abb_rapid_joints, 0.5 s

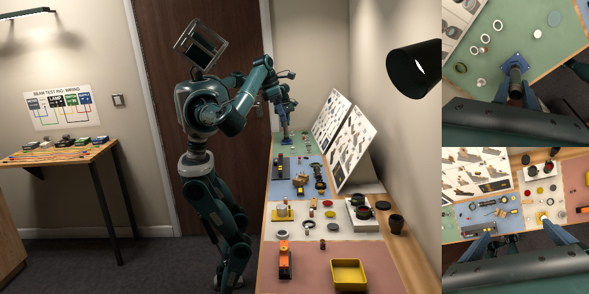R joints 101 74 -65 128 -80 109 -118, 355 -308 362, 28 -4 -96, -14 -99 0, 110. L joints 91 62 -104 95 -90 77 150, 466 349 118, -1 0 -100, -89 -45 1, 25. Torso joints 441. Base. Camera 155 -1592 723, -4 94 -34, 99 0 -14
T_ROB_R: MoveAbsJ [101.4,74.1,-65.0,127.5,-79.8,108.8,-118.0], vmax, fine, tool0;
T_ROB_R: g_MoveTo 110.0;
T_ROB_L: MoveAbsJ [91.4,61.9,-104.5,95.5,-90.4,77.2,150.3], vmax, fine, tool0;
T_ROB_L: g_MoveTo 24.8;
Set_torso [440.9];
Set_base [0.0,0.0,0.0];

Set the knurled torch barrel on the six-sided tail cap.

T_ROB_R: MoveAbsJ [101.3,73.9,-65.0,127.4,-79.9,108.8,-118.0], vmax, fine, tool0;
T_ROB_L: MoveAbsJ [90.1,61.5,-104.8,94.8,-91.1,75.8,150.2], vmax, fine, tool0;
T_ROB_L: g_MoveTo 16.9;
Set_base [0.1,0.1,0.0];
